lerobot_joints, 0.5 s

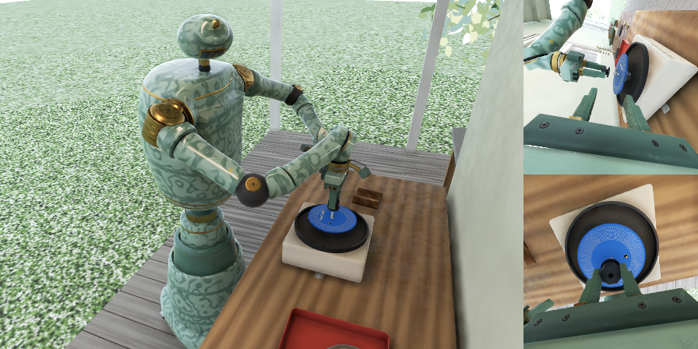R joints 70 11 -56 79 112 -141 -68, 530 -66 190, 0 1 -100, -5 -100 -1, 32. L joints 58 59 -84 103 -6 32 -43, 468 117 182, 30 -95 -12, -3 11 -99, 48. Torso joints 337. Base. Camera 682 -1038 837, -33 80 -50, 93 37 0
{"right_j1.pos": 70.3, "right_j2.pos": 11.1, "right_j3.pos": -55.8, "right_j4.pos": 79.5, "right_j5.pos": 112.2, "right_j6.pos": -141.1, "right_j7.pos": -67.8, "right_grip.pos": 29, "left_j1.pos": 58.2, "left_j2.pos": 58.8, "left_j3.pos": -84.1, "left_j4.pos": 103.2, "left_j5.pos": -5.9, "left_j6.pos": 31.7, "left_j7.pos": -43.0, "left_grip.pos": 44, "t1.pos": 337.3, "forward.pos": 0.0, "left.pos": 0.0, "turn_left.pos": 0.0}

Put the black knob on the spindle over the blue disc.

{"right_j1.pos": 68.7, "right_j2.pos": 10.7, "right_j3.pos": -54.6, "right_j4.pos": 79.5, "right_j5.pos": 110.7, "right_j6.pos": -141.5, "right_j7.pos": -92.5, "right_grip.pos": 0, "left_j1.pos": 58.3, "left_j2.pos": 58.8, "left_j3.pos": -84.1, "left_j4.pos": 103.2, "left_j5.pos": -5.9, "left_j6.pos": 31.7, "left_j7.pos": -43.0, "left_grip.pos": 44, "t1.pos": 337.0, "forward.pos": 0.0, "left.pos": 0.1, "turn_left.pos": 0.0}
